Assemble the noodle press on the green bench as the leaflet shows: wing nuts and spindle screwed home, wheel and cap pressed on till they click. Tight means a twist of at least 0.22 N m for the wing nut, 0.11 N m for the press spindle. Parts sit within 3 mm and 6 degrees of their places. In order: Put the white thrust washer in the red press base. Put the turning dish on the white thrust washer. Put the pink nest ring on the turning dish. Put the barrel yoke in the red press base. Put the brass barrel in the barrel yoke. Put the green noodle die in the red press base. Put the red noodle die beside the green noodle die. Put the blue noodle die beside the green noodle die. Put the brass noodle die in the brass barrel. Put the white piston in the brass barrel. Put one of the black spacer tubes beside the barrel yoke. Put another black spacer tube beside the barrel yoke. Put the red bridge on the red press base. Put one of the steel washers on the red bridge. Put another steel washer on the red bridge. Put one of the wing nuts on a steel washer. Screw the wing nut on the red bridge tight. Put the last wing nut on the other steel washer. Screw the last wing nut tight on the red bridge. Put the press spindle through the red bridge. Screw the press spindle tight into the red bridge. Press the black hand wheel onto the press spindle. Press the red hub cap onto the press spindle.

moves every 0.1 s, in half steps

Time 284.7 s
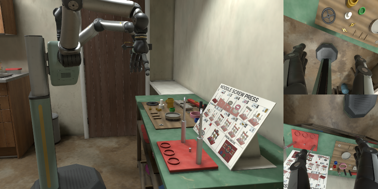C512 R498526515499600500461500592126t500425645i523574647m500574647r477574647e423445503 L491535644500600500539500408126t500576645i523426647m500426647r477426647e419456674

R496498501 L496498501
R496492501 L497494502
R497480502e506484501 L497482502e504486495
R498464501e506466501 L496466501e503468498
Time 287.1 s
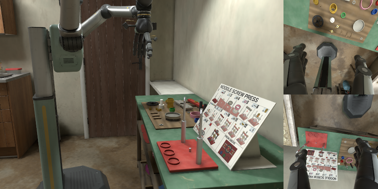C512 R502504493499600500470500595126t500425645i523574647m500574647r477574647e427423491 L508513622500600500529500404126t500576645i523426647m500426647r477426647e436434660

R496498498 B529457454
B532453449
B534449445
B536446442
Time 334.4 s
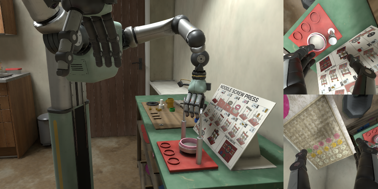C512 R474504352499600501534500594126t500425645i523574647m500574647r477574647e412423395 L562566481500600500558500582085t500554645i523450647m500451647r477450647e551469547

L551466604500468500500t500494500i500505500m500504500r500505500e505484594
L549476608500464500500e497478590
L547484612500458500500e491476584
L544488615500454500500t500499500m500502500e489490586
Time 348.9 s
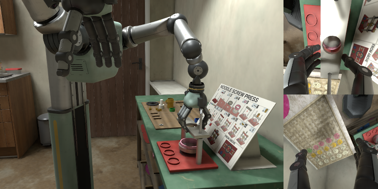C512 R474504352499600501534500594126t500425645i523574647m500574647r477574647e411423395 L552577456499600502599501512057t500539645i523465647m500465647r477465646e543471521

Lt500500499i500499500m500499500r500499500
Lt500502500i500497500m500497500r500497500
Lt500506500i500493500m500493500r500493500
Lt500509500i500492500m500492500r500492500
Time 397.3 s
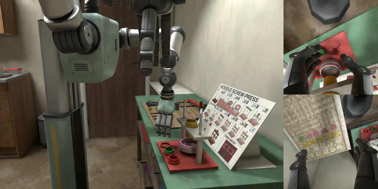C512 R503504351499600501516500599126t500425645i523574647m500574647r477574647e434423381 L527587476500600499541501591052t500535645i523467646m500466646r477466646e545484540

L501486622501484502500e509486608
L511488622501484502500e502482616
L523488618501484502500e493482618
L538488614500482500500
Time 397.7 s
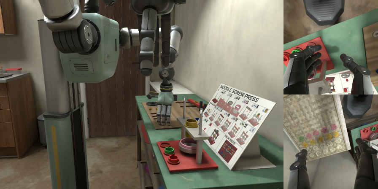C512 R503504351499600501516500599126t500425645i523574647m500574647r477574647e434422381 L530585502500600499530501596052t500535645i523467646m500466646r477466646e545480567

L549492608500482500500
L561494604501482502500
L571494597503482500500
L577494590502482499500
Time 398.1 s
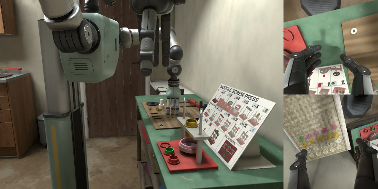C512 R503504351499600501516500599126t500425645i523574647m500574647r477574647e434423381 L543583525500600500516500599052t500535645i523467646m500466646r477466646e538479591

L584498585500484500500e471492554
L587500582500486500500
L590500580502486499500
L592506576502488499500
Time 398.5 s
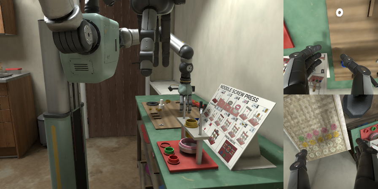C512 R503504351499600501516500599126t500425645i523574647m500574647r477574647e434423381 L563583543500600500504500600052t500535645i523467646m500466646r477466646e533478602

L592514573500490500500
L585522566
L569530556500498497500e511514484
L552538539e512516483
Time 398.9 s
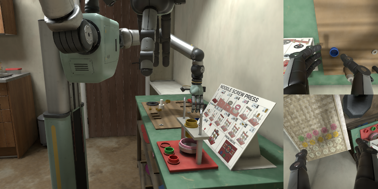C512 R503504351499600500516500599126t500425645i523574647m500574647r477574647e434423381 L582588557499600500500500600052t500535645i523467646m500466646r477466646e533481601

L531540524e513520480
L515532514e509520486
L504522505
L500510500
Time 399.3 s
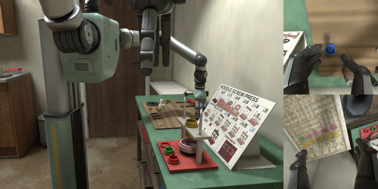C512 R503504351499600500516500599126t500425645i523574647m500574647r477574647e434423381 L586595561500600500500500600052t500535645i523467646m500466646r477466646e535484598

L498502501
hold
hold
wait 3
L497514500
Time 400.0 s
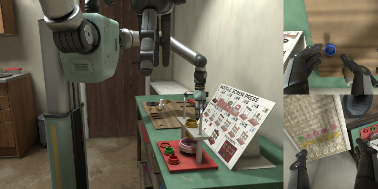C512 R503504351499600500516500599126t500425645i523574647m500574647r477574647e434423381 L586596561500600500500500600052t500535645i523467646m500466646r477466646e535485598

L497530500
L498536501
L500532500t500498500i500501500m500502500r500502500
L499522498t500494500i500505500m500505500r500505500
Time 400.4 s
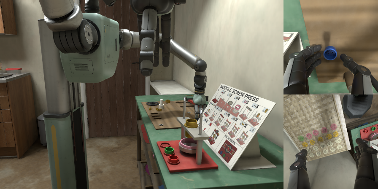C512 R503504351499600500516500599126t500425645i523574647m500574647r477574647e434423381 L586603560500600500499500600051t500535645i523467646m500466646r477467646e536489597

L497514500t500491500i500508500m500508500r500508500
Lt500494499i500505500m500505500r500505500
Lt500494499i500505500m500505500r500505500
Lt500494500i500504500m500505500r500505500
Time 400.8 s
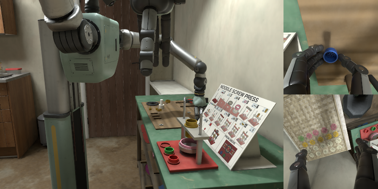C512 R503504351499600500516500599126t500425645i523574647m500574647r477574647e434423381 L586605560500600500500500600038t500528645i523473646m500472647r477473646e536490596

Lt500500501i500504500m500501500
Lt500499500i500499500r500499500
L498500501t500494498i500501500m500504499r500501500
Lt500489496i500503499m500507498r500503499
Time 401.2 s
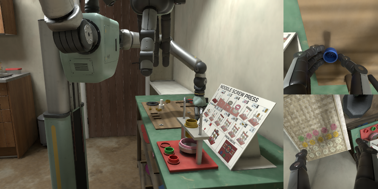C512 R503504351499600500516500599126t500425645i523574647m500574647r477574647e434423381 L586605560500600500499500600037t500527645i523475646m500472647r477476647e536490596

Lt500487496i500505499m500508498r500506499
Lm500509498
Li500504499m500512497r500504499
Lm500514497r500503499
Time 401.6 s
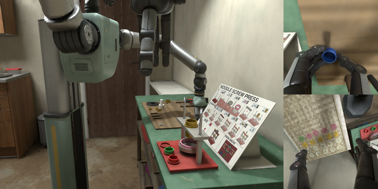C512 R503504351499600500516500599126t500425645i523574647m500574647r477574647e434423381 L586605560500600500499500600035t500523644i523481645m500471647r477482645e536490596

Li500503499
Lt500490497i500502500m500515497
L498494501
L497478500
L492456496
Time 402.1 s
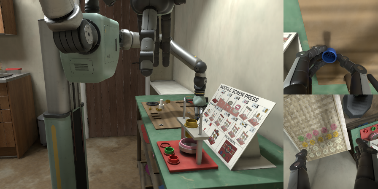C512 R503504351499600500516500599126t500425645i523574647m500574647r477574647e434423381 L586603560500600500499500600035t500523644i523482645m500471647r477482645e536489597

L471438482
L448432464e489458516
L430438450501498502500
L418450441
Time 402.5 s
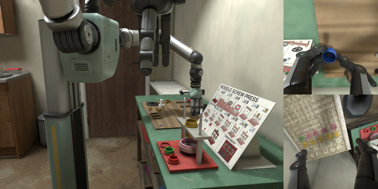C512 R503504351499600500516500599126t500425645i523574647m500574647r477574647e434423381 L576590553500600500499500600035t500523644i523482645m500471647r477482645e533481601

L414460435
L412468433
L411474432
L413478430498498501500e516488471
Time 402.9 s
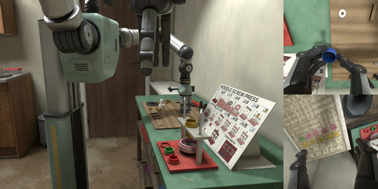C512 R503504351499600500516500599126t500425645i523574647m500574647r477574647e434423381 L557583538500600500499500600035t500523644i523482645m500471647r477482645e534479600

L413482428e522488456
L415484424
L419490418
L425498416500498500500
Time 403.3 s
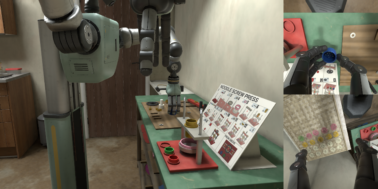C512 R503504351499600500516500599126t500425645i523574647m500574647r477574647e434423381 L541579523500600500498500600035t500523644i523482645m500471647r477482645e539477588

L436508411
L446520405e527520387
L461532402e521524384
L475542404e511534389
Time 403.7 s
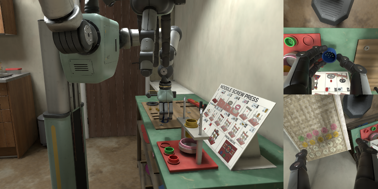C512 R503504351499600500516500599126t500425645i523574647m500574647r477574647e434423381 L528583503500600500497500600035t500523644i523482645m500471647r477482645e546481564

L487544412
L493542428
L500536443
L502530456t500491498m500515496
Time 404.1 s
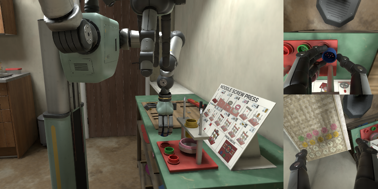C512 R503504351499600501516500599126t500425645i523574647m500574647r477574647e434423381 L525593483499600500497500600035t500523644i523482645m500471647r477482645e545489546

L501520472
L501512484
L500504493
Lt500491498
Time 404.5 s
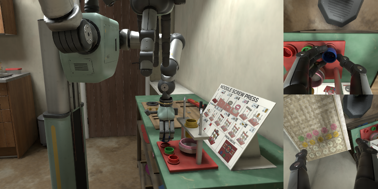C512 R503504351499600501516500599126t500425645i523574647m500574647r477574647e434423381 L526597478500600500497500600035t500524644i523483645m500471647r477482645e545492541

Lt500492498i500499500m500514497
Lm500513497r500500501
Lt500493498m500512497r500499500
hold
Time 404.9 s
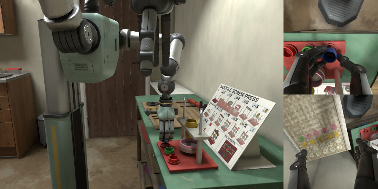C512 R503504351499600501516500599126t500425645i523574647m500574647r477574647e434423381 L526597478500600500497500600035t500524645i523482645m500471647r477482646e545492541

Lt500494498
hold
Lt500493498
Lt500492498m500513497r500501500
Lt500491498i500501500
L498500504
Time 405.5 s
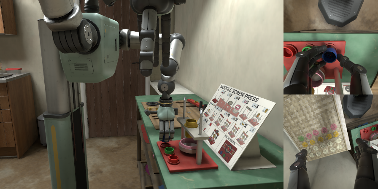C512 R503504351499600501516500599126t500425645i523574647m500574647r477574647e434423381 L526597478500600500497500600035t500524645i523482645m500472647r477482645e545492541

L498504504496500501500r500501500
L498508504490500500500
L501512504488500501500t500492498m500512498
L500512503487500502500t500493498i500499500m500511498
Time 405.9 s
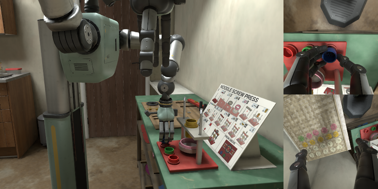C512 R503504351499600501516500599126t500425645i523574647m500574647r477574647e434423381 L526598478499600494497506600035t500524645i523482645m500471647r477482645e545494546

L498510504488500501500t500494498r500499500
L498510504490500500500
L500510503493500500500
L500510503m500512497
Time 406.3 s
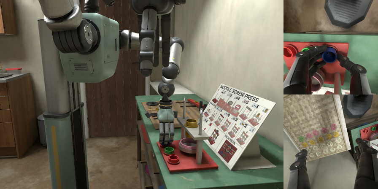C512 R503504351499600501516500599126t500425645i523574647m500574647r477574647e434423381 L526601478498599487497513599035t500524645i523482645m500471647r477482645e545497552

L498506504m500513497r500501500e500498497
L496502505t500493498
L498500504502500499500
L498500504504500499500
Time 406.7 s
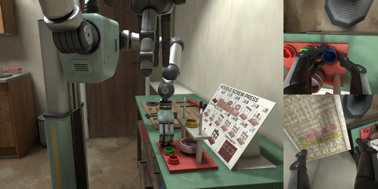C512 R503504351499600501516500599126t500425645i523574647m500574647r477574647e434423382 L526602479498599487497513599035t500524645i523481645m500472647r477482645e545497551

L498502501510500500500
L500504497516500501500
L499504498
hold
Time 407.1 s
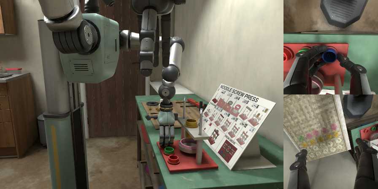C512 R503504351499600501516500599126t500425645i523574647m500574647r477574647e434423382 L526603478498600495497505600035t500524645i523481645m500472647r477482645e545496545

hold
L500498503500500500500
L498498501
Lt500495499m500509498
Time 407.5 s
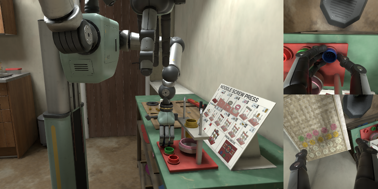C512 R503504351499600500516500599126t500425645i523574647m500574647r477574647e434423382 L526603478498600495497505600035t500524645i523481645m500472647r477482645e545497544

L498500501t500498499m500503499
Lt500501500m500499500
Li500499500r500499500
Lt500501500i500498500m500499500r500498500
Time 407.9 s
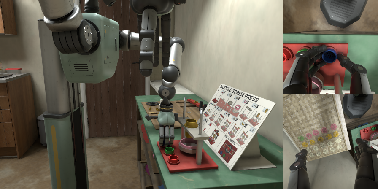C512 R503504351499600501516500599126t500425645i523574647m500574647r477574647e434423382 L526603478498600495497505600038t500525645i523481645m500470647r477482645e545497544

Lt500501500i500498500m500499500
Lt500503500i500496500m500497500r500496500
Lt500507500i500491501m500494500r500490501
Lt500507500i500490501r500489501
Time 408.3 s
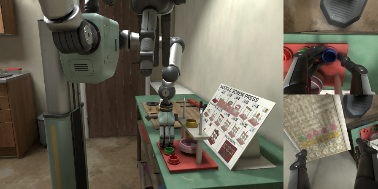C512 R503504351499600501516500599126t500425645i523574647m500574647r477574647e434423382 L526603478498600495497505600044t500528645i523477645m500467647r477478645e545497544

Li500492501m500498499r500491501
Lm500501500
L498496501i500497501m500502500
L498476501t500503500i500496500m500500499r500496500
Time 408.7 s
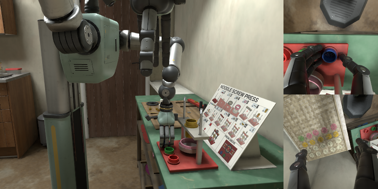C512 R503504351499600501516500599126t500425645i523574647m500574647r477574647e434423382 L526603478498600495497505600050t500533645i523469647m500466647r477469646e545497544

L500450503i500497500m500500499
L499420506502500499500
Re506500498 L501400512504498499500e503432510
L505392526504496499500e499412518
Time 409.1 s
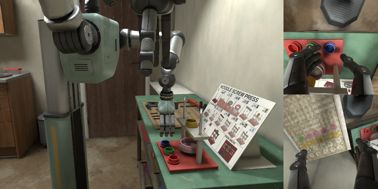C512 R503504351499600501516500599126t500425645i523574647m500574647r477574647e434423381 L526587479499600496496504600052t500535645i523466647m500466646r477466646e546486547

L512398546506496498500e494400532
L520420573506494498500e494420565
L525452596504490499500e489440586
L529480611501488502500e483454600
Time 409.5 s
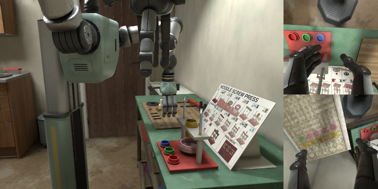C512 R503504351499600501516499599126t500425645i523574647m500574647r477574647e434423381 L530570494500600500491500600052t500535645i523466647m500466646r477466646e544468560

L529494616501486502500e480474610
L529500616500484500500e475498614
L530502613500484500500e469506611
L529504616501484502500e460510610
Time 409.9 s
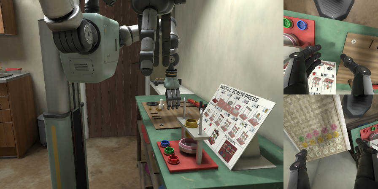C512 R503504351499600501516500599126t500425645i523574647m500574647r477574647e434423381 L538570519500600499480501598052t500535645i523466647m500466646r477466646e538466586

L529502616502482499500e453510603
L529500611502482499500e448510597
L525502599500482500500e448512581
L519502578500486500500e459510556
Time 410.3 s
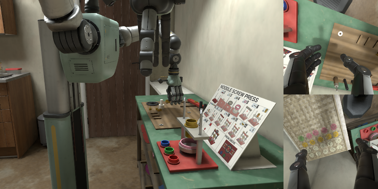C512 R503504351499600501516500599126t500425645i523574647m500574647r477574647e434423381 L544571543500600499467501594052t500535645i523466647m500466646r477466646e526468608

L512500553502492499500
L506500525502496499500
L500500507
hold
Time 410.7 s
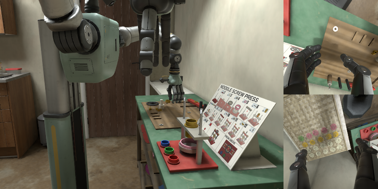C512 R503504351499600500516500599126t500425645i523574647m500574647r477574647e434423381 L546571550500600500463500593052t500535645i523466647m500466646r477466646e522469613

L497498500
hold
hold
B500503505
